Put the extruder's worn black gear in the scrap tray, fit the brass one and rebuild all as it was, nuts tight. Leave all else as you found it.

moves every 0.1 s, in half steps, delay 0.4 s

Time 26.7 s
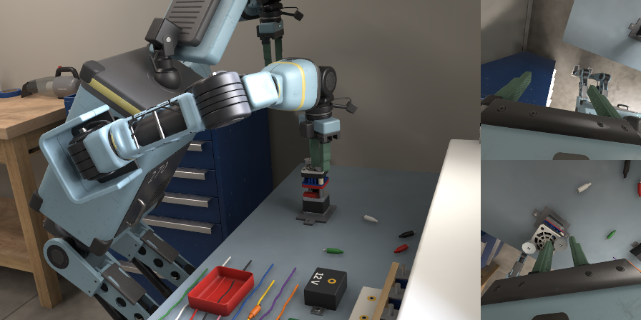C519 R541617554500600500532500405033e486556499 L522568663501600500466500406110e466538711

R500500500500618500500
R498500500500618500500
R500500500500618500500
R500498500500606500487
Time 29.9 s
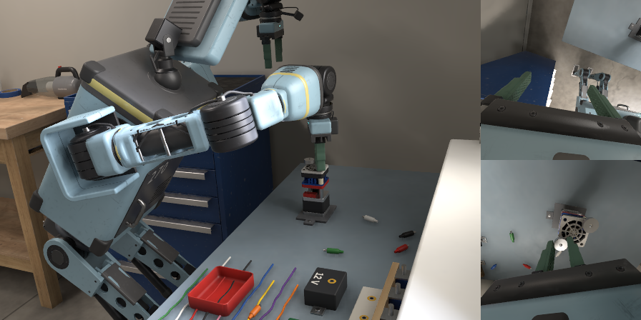C519 R541617554500600500493500600025e489568497 L522568663500600500466500406110e466538711

hold
hold
hold
R500496500
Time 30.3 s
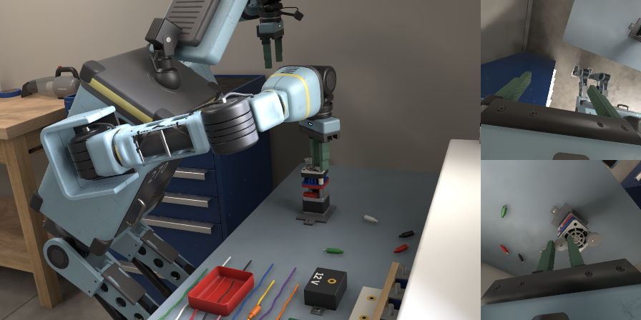C519 R541617554500600500458500591024e489569497 L522568663500600500466500406110e466538711

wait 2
R500498500500550500510
R500498500500600500508
R500500500500616500500e496482501
R500502500500616500500
R500500500500618500500
R498500500500618502500
R500500500500618500500
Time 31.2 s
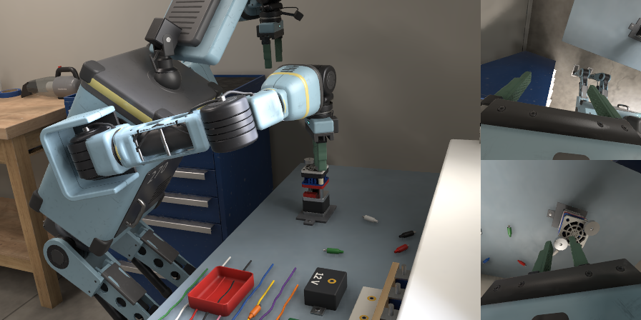C519 R541616554500600500504500600032e489568497 L522568663501600500466500406110e466538711

R500502500500618500500
R500502502502618500500e496484501
R500500500500618500500
R500500500500618500500
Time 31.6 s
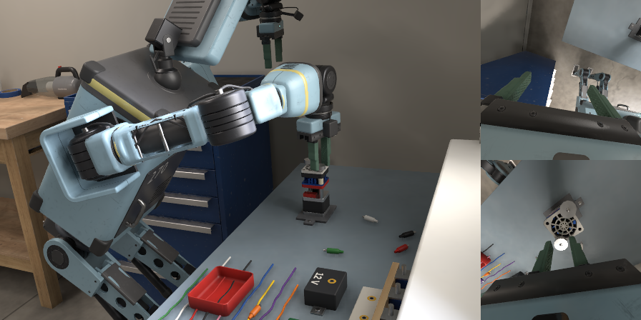C519 R541616554500600500580500560032e488564497 L522568663500600500466500406110e466538711

R500500500500618500500e495480505
R500498500500616500500
R500500500500618500500
R500500500500618500500
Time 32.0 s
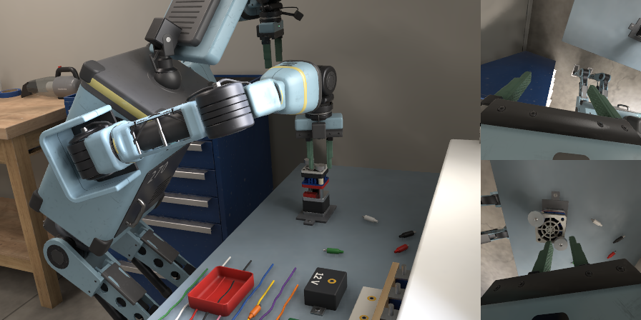C519 R541617554500600500597500474032e487561498 L522568663501600500466500406110e466538711

R500500500500618502500e494476511
R500500500500618502500
R500500500500616500500
R500500500500616500500
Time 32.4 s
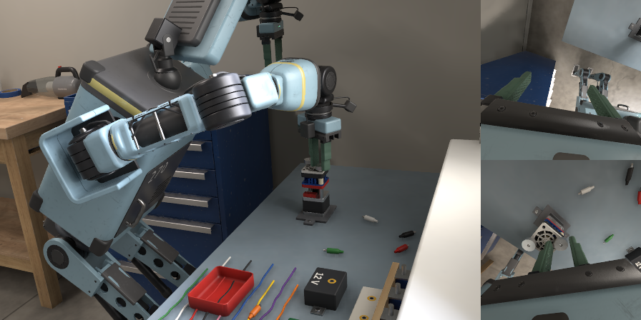C519 R541617554501600500540500408032e486557499 L522568663500600500466500406110e466538711

R498500500500618500500
R500500500498620500500e491470519
R500500500500618502500
R500500500500618502500
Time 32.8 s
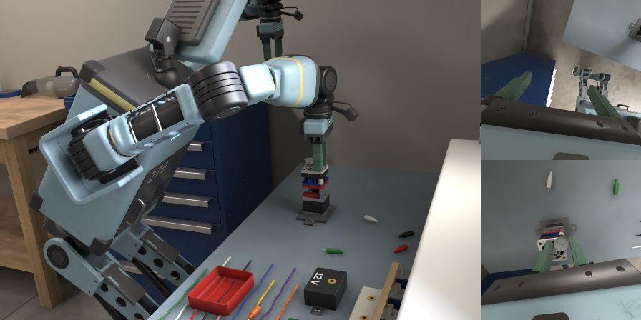C519 R541617554500600501454501411032e485552501 L522568663501600500466500406110e466538711

R500500500500602500487
R500500500500518500500e503508494
R500498500500428500500
R500498500500390500500
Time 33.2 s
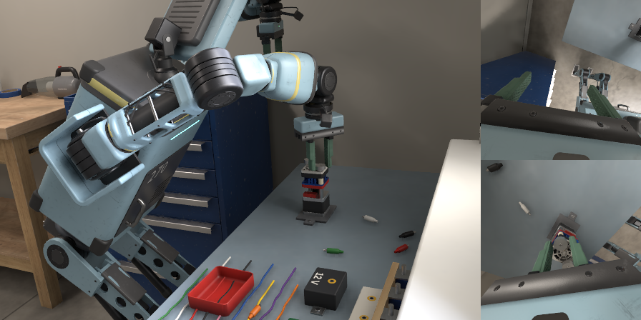C519 R541617554500600500402500481032e483547504 L522568663501600500466500406110e466538711

R500498500500382500500
R500498500500382500500
R500498500502382500500
R500498500502382500500
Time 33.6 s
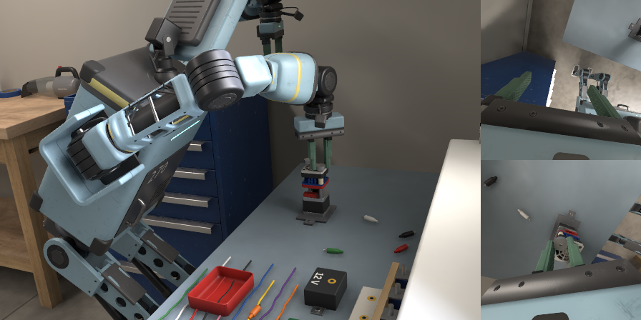C519 R541617554500600500403500475025e483547504 L522568663500600500466500406110e466538711

R500498500500382498500
R500498500502382498500e505516493
R500498500502382500500
R500498500500382500500
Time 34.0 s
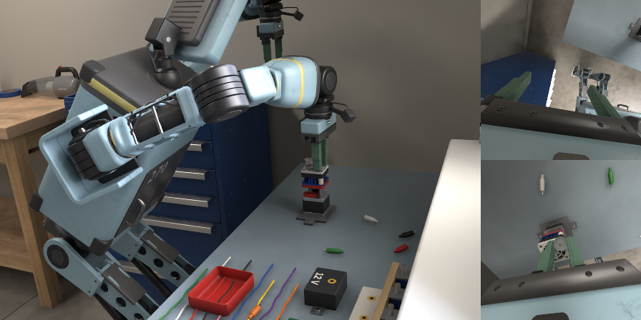C519 R541617554500600500459500409025e485554501 L522568663501600500466500406110e466538711

R500498500500382500500
R500498502502382500500
R500498502502384500500e504512499
R500498502502386500500e502504500
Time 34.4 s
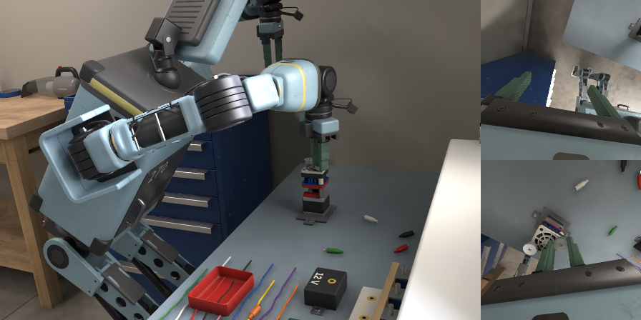C519 R541617554500600500546500411025e487558499 L522568663501600500466500406110e466538711

R500498502500390500500
R500498502500390500500e500506498
R500498502502384500500
R500496502502382500500
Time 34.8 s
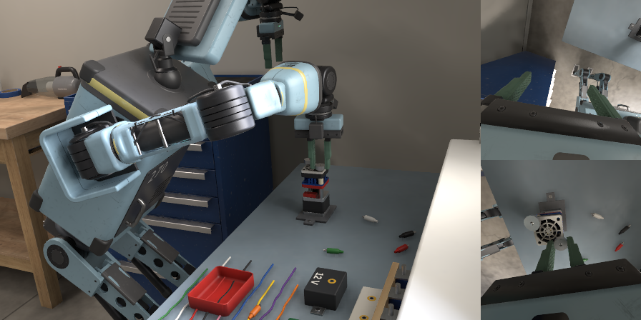C519 R541617554500600500598500479025e488562498 L522568663501600500466500406110e466538711

R500496502500382500500
R500494502500382500500
R500494502502382500500e500508498
R498498500500382500500
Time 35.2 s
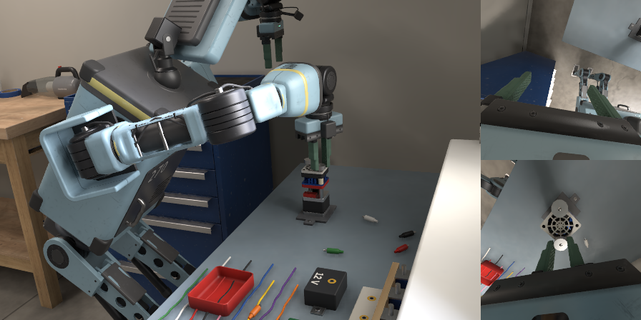C519 R541617554500600500579500561025e488564497 L522568663501600500466500406110e466538711

R500498500500384500500
R500498500500422500500
R500500500500470500500
R500502500500494500500
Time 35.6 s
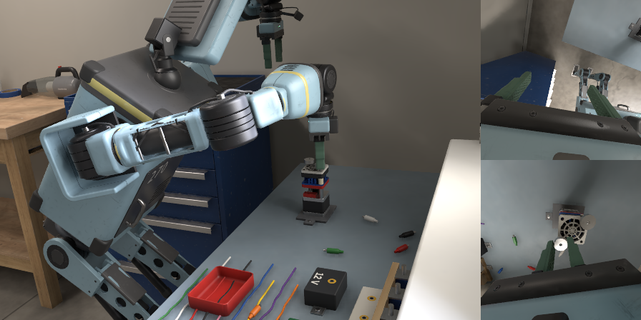C519 R541616554500600500502500600025e489567497 L522568663500600500466500406110e466538711

hold
R500500500
R500490500
R500480498500502500500
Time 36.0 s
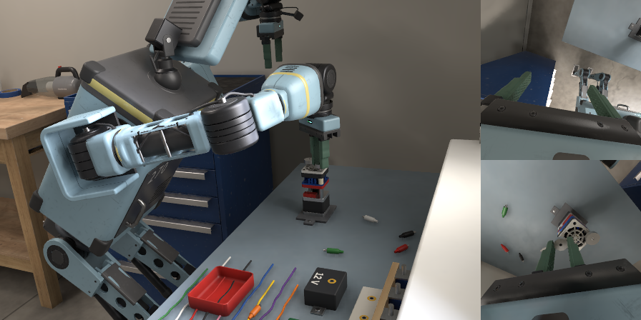C519 R541616554500600500457500590025e489569497 L522568663501600500466500406110e466538711

R504472488500532500500
R510468477500568500500e489474492
R519476456500594500500e490476488
R526492435500608500500e489490478
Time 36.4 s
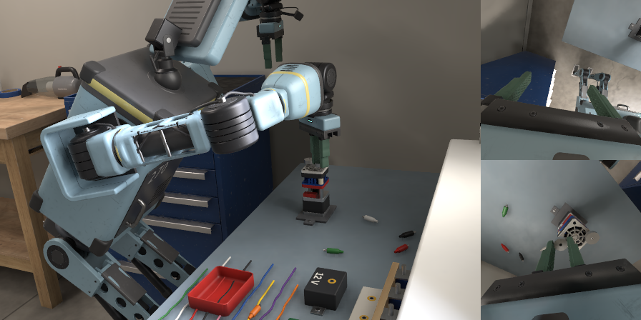C519 R541614554500600500457500590025e489568497 L522568663501600500466500406110e466538711

R529506430500614500500e488498474
R528516435500614500500e489500478
R522534451500614500500
R516552464500614500500
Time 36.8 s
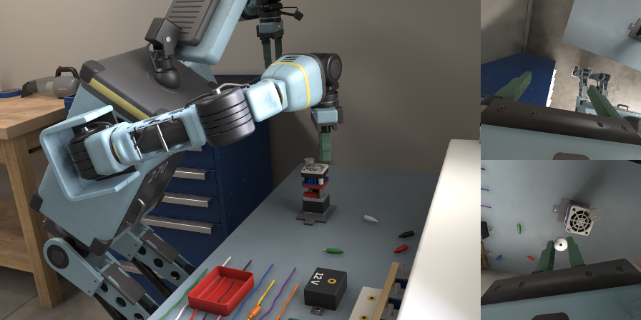C519 R544609547500600500511500599025e487564496 L522568663501600500466500406110e466538711

R510568473500616500500
R507576481500614500500
R506582485500614500500
R506582485500614500500e503526494
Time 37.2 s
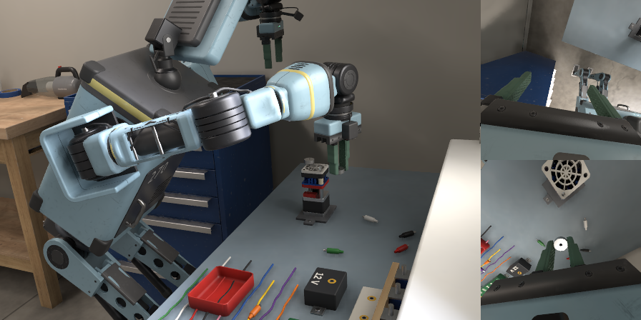C519 R549615534500600500583500555025e486565491 L522568663500600500466500406110e466538711

R506586489500588500500
R503590494500554500500
R500574498500524500500
R500544498
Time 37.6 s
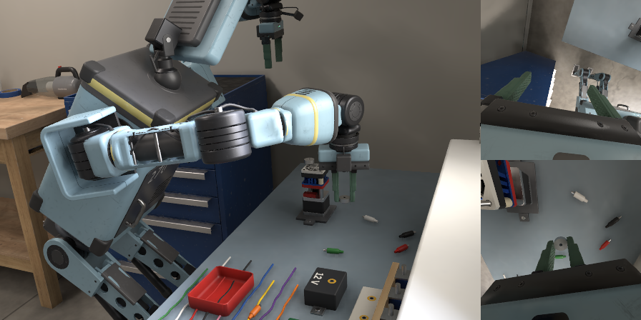C519 R551632530500600500596500472025e486571488 L522568663501600500466500406110e466538711

R500518500
R500506500500500500500
hold
hold
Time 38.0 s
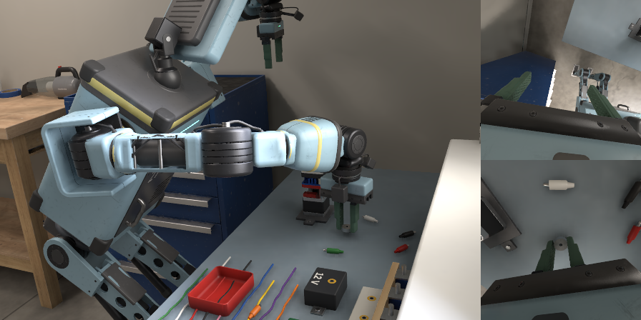C519 R551649528500600500580500440025e487579488 L522568663500600500466500406110e466538711

R500500500500500500511
hold
hold
R500500500
R500492500
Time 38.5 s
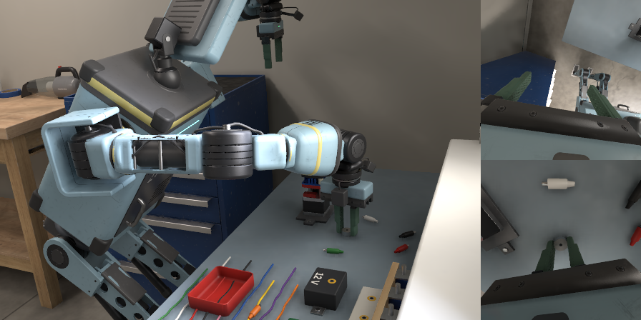C519 R551650528500600500580500440025e487580488 L522568663501600500466500406110e466538711

R500472500
R500446502500510500500
R497420506500536500500
R496402512500562502500
R493398517500588502500e494434515
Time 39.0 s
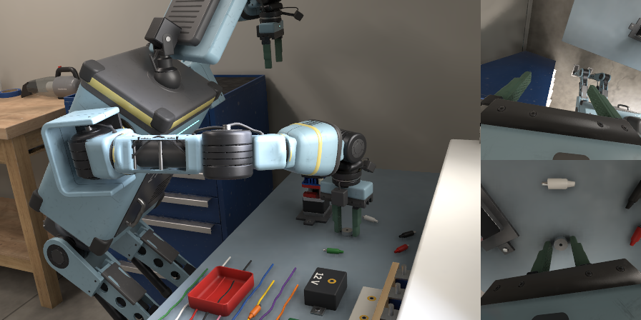C519 R551649528500600500580500440036e487580488 L522568663500600500466500406110e466538711

R490402523500606500500
R488408526498612500500
R486424536500608502500e495442532
R480452552500604502500e495450534
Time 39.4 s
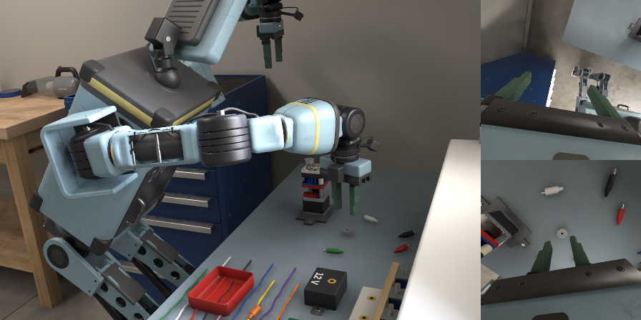C519 R551633529500600500562500422036e486571488 L522568663501600500466500406110e466538711

R476476565500600500500e497460534
R473492573500596500500e500466538
R470498576500594502500
R468500580500594502500
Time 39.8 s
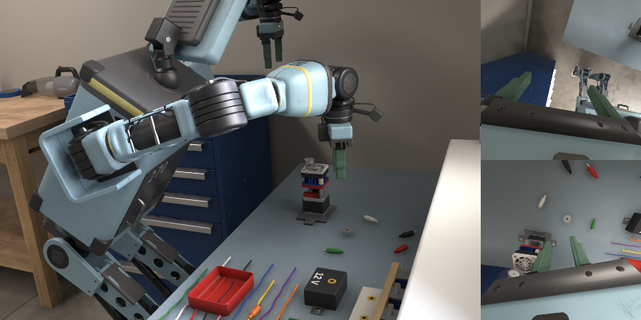C519 R549613536500600500485500401036e484557493 L522568663500600500466500406110e466538711

R467500584500598500500
R470506574500594500500
R480520550500582500500
R490532527500560500500
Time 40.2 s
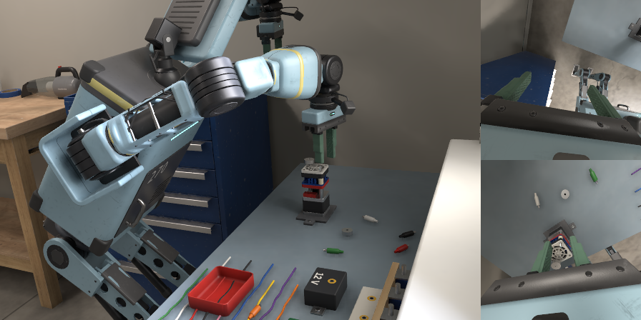C519 R542610551500600500422500437036e484549502 L522568663501600500466500406110e466538711

R497536510500530500500
R500528502
R500514500
hold
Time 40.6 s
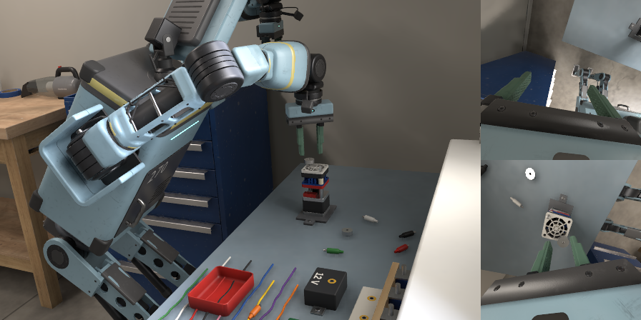C519 R536612567500600500400500500036e483544512 L522568663501600500466500406110e466538711

hold
hold
hold
hold
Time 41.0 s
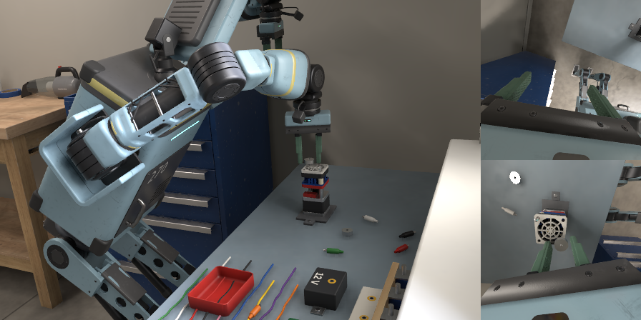C519 R536618568500600500401500514036e484545513 L522568663500600500466500406110e466538711

R500502500
hold
hold
hold
R500500500500500500478
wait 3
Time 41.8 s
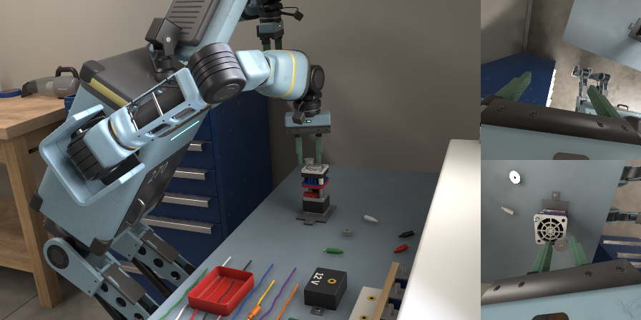C519 R536618568500600500401500513036e484546513 L522568663501600500466500406110e466538711

R502500498500490500500
R502498498500468500500
R502498498502438500500
R502498500502408500500
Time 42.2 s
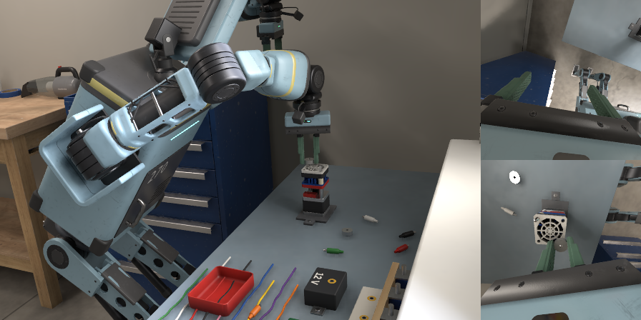C519 R536618568500600500401500513024e485546513 L522568663501600500466500406110e466538711

R502498500500392500500e508520489
R502498498500386500500
R500498498500384500500
R500498498502386500500
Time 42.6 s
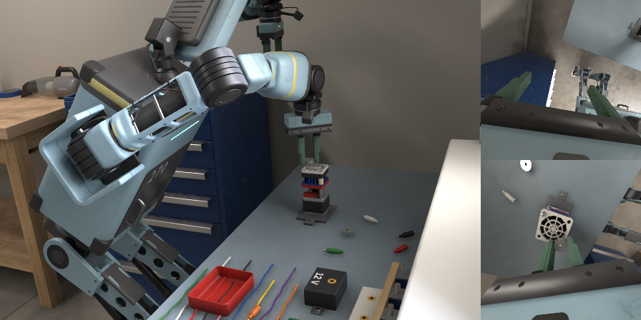C519 R536618568500600500402500480024e485547511 L522568663501600500466500406110e466538711

R500498498502386500500
R500498498502384498500e505518491
R500498498502386498500
R500498498500386500500
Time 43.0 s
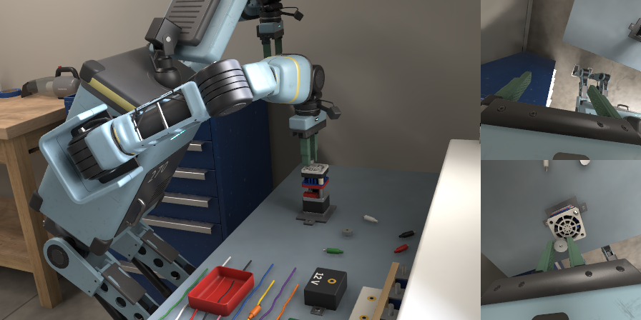C519 R536618568500600500452500413024e487553509 L522568663501600500466500406110e466538711

R501498496500386500500
R501498496500386500500
R501498496500386500500e503514494
R501498496502386500500
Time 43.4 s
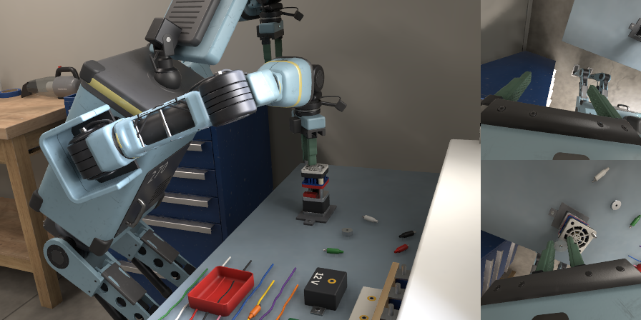C519 R536618568500600500536500407024e489557507 L522568663500600500466500406110e466538711

R501496494502384500500
R503496494500386500500
R503496494500386500500
R503496494500386498500e502508498
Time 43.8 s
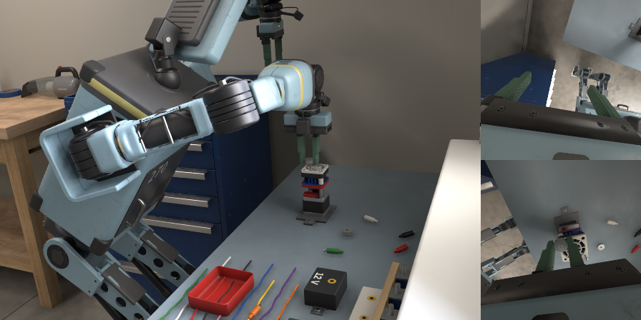C519 R536618568500600500595500468024e490562506 L522568663501600500466500406110e466538711

R503496494500386498500
R505496495500386498500
R505496495500386498500
R505496495500386498500
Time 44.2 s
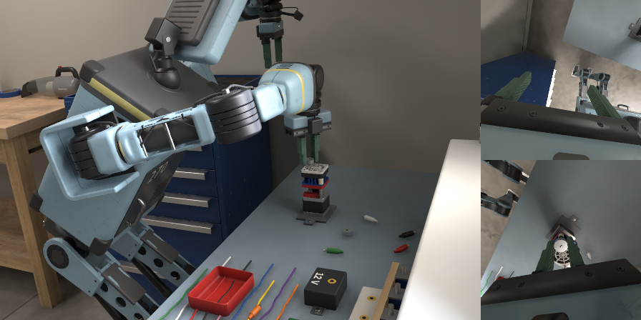C519 R536618568499600501586500551024e491566505 L522568663501600500466500406110e466538711

R505496497500386498500e502502502
R505496497500384498500
R505496497500406498500
R505496497500452498500
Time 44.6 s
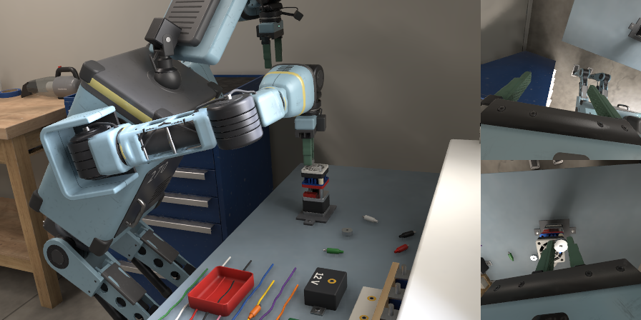C519 R535618568499600500516500599024e492569505 L522568663501600500466500406110e466538711

hold
hold
R500500500500500500500
hold
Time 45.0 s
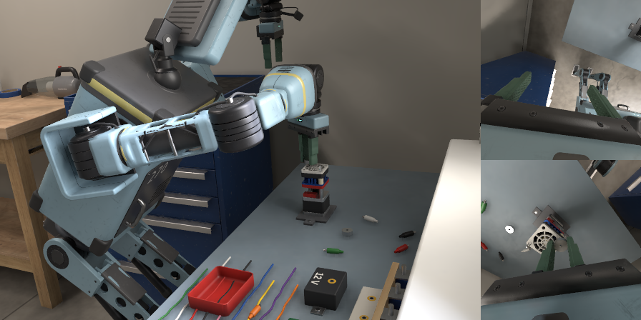C519 R535618568499600500445500584024e492571505 L522568663501600500466500406110e466538711

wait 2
R502498498500546498510e494472499
R504496499500590498509
R502496498500608498500
R500500500500612500500e494482499
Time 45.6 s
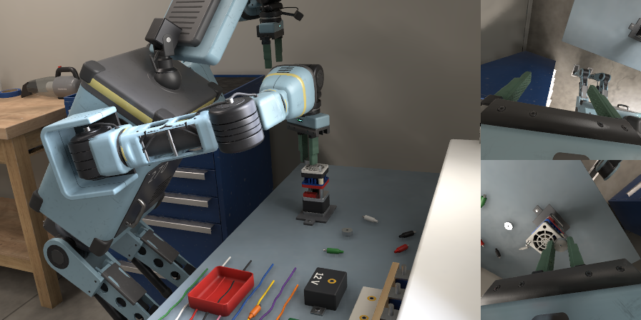C519 R535618568499600500443500582024e492571505 L522568663501600500466500406110e466538711

R500500500500618500500
R500500502500618500500
R500500502500614500500
R500500500500610500500
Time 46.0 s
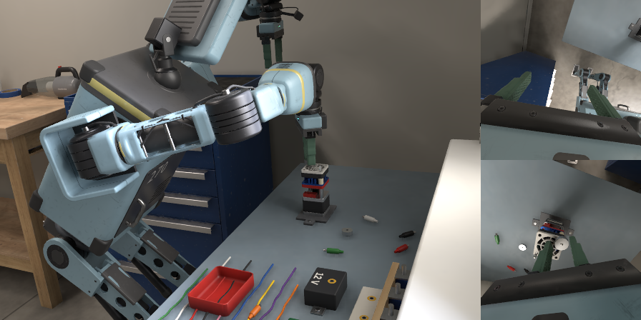C519 R536617568500600500504500600033e491566505 L522568663500600500466500406110e466538711

R500500500500610500500
R500500502502614500500
R500500500500616500500
R500500498500618500500
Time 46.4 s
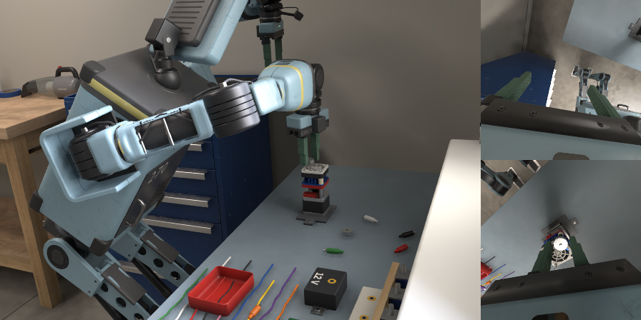C519 R536617568500600500580500560033e490563506 L522568663500600500466500406110e466538711

R500500500500618500500
R498500500500618500500
R500500502500618500500e493474509
R500500500500618500500
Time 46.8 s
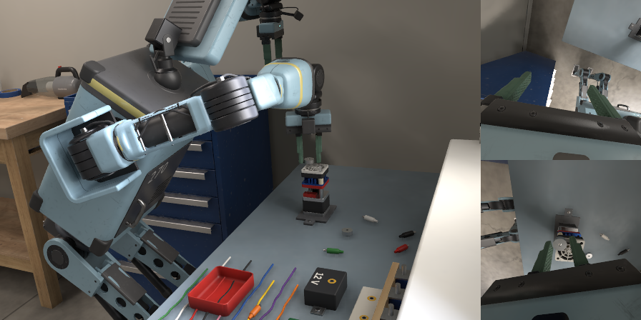C519 R536617568500600500598500479033e490560506 L522568663501600500466500406110e466538711

R500500500500618500500
R500500500500618502500
R500498500500618502500
R500500500500616500500e489470517
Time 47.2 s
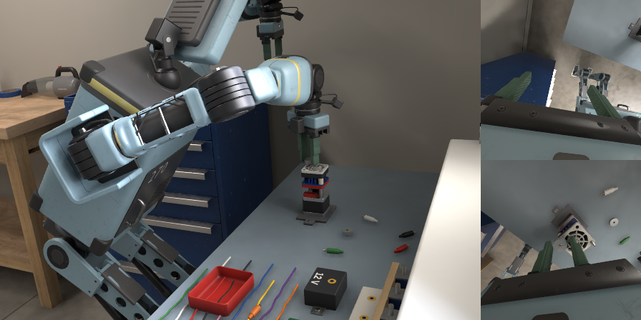C519 R536617568500600500544500410033e488556507 L522568663501600500466500406110e466538711

R500500500498618500500
R500500500500618500500
R500500500500618500500
R498500500500618502500
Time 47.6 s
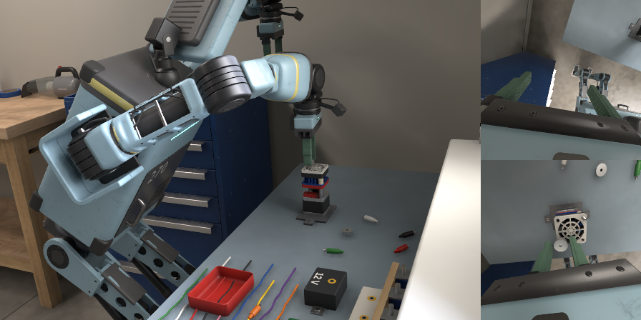C519 R536617568500600500457500410033e487551510 L522568663500600500466500406110e466538711

R500500500500564500486e498496502
R500500500500470500500
R500500500500404500500
R502500498500382500500
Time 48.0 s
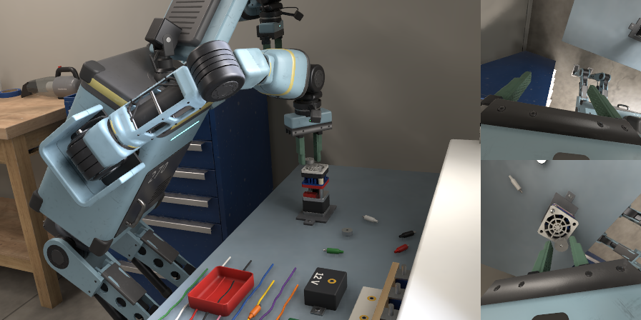C519 R536617568500600500403500477033e484544513 L522568663500600500466500406110e466538711

R502500498500380500500
R500500498500382498500
R500500498502384498500
R500500498500382500500
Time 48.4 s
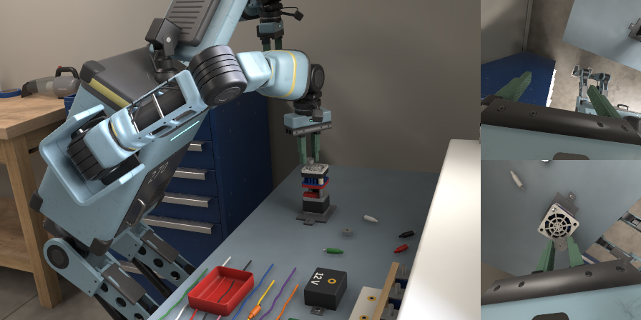C519 R536617568500600500413500451025e485547512 L522568663501600500466500406110e466538711

R500500498500382500500
R500500498500382500500e505518493
R500498498500382500500
R500498498500384500500
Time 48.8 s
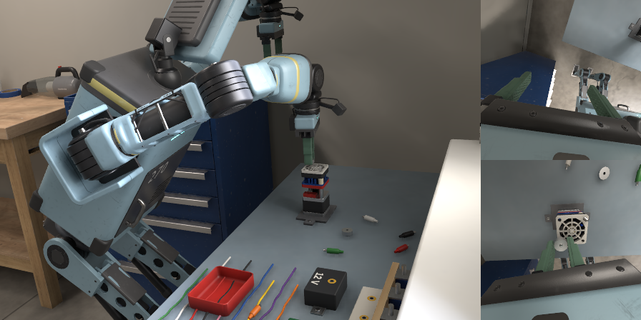C519 R536617568500600500485500401025e487553508 L522568663501600500466500406110e466538711

R500498498500382500500
R501498496500382500500
R503498496500384500500e503516494
R503498496500388500500e500504498
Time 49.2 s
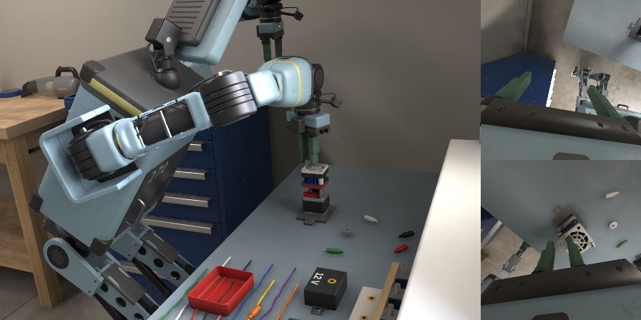C519 R536617568500600500567500426025e489558507 L522568663501600500466500406110e466538711

R503498496500390500500
R503498496500388500500e500504498
R503498496500384498500
R503498496500382498500
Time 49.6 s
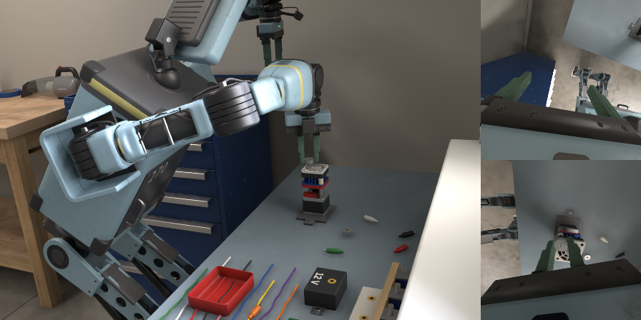C519 R536617568500600500600500505025e490563506 L522568663501600500466500406110e466538711

R503498496500382500500
R503498496500382500500
R503498496500382498500e501508496
R502498498500382498500
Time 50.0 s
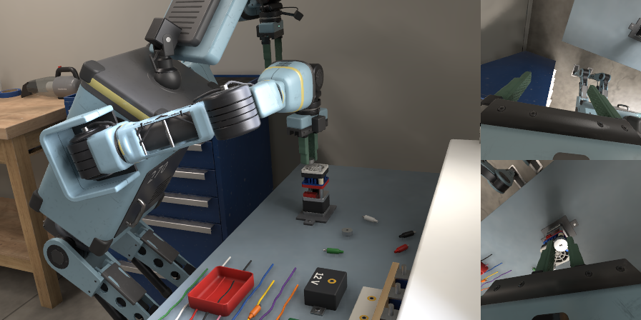C519 R536617568500600500561500579025e491564505 L522568663501600500466500406110e466538711

R502498498500400498500
R502498498500446500500
hold
hold
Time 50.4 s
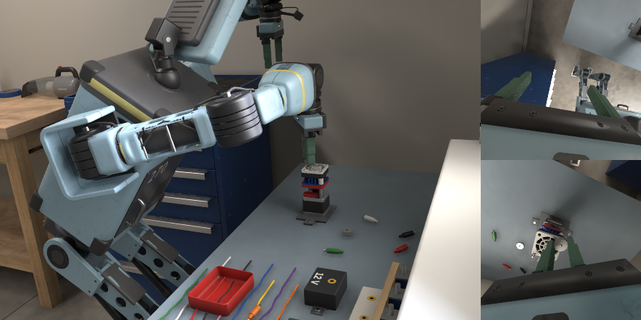C519 R536617568500600500476500597025e491568505 L522568663501600500466500406110e466538711

R500500500500500500500
hold
hold
hold
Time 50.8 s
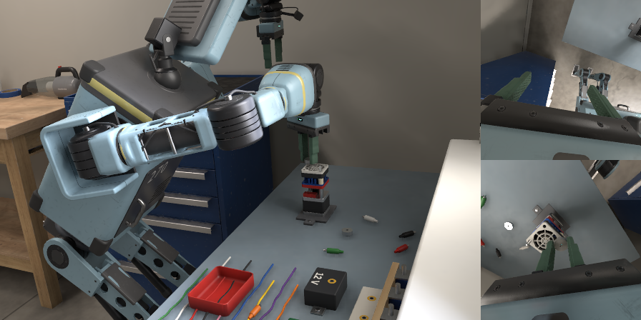C519 R536617568500600500444500583025e492569505 L522568663501600500466500406110e466538711

R500500500500508500510
R502500498500548500508e496484499
R502498498500592500500
R500498500500612500500
R500500502500616500500
R500500500500616500500e495478503
